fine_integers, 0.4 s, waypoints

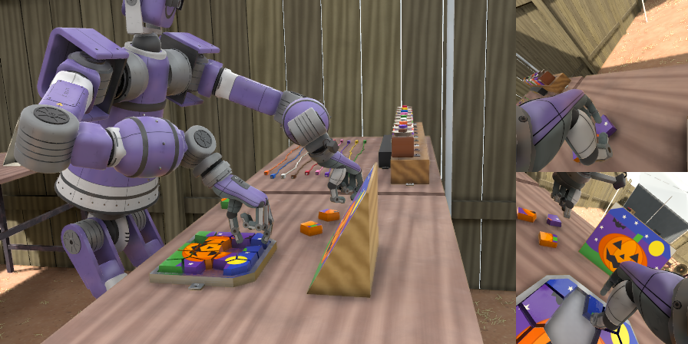R 420 -140 895, 0 0 -100, 95 31 0, 23, tips 15 21 124, 15 74 126, 7 44 74, -10 40 66. L 527 139 905, 0 0 -100, -43 -90 0, 11, tips 18 -29 107, 17 -65 108, 6 -43 74, -10 -40 67. Base. Camera 976 -1073 1252, -49 85 -20, 87 49 -6
41986,-14033,89518,18448,25415,17,2296,1518,2068,12441,1489,7369,12557,658,4360,7424,-999,4038,6591,52682,13919,90532,30631,-6950,-25,1072,1754,-2854,10673,1743,-6520,10781,639,-4333,7434,-979,-4025,6653,0,0,0

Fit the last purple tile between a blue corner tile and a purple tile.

41991,-14038,89519,18449,25414,16,2301,1537,2072,12439,1485,7355,12554,655,4369,7444,-997,4038,6602,52793,18288,86714,31210,-3265,-61,3199,1587,-1381,10898,1528,-8035,10989,637,-4335,7447,-981,-4025,6664,-2,4,0
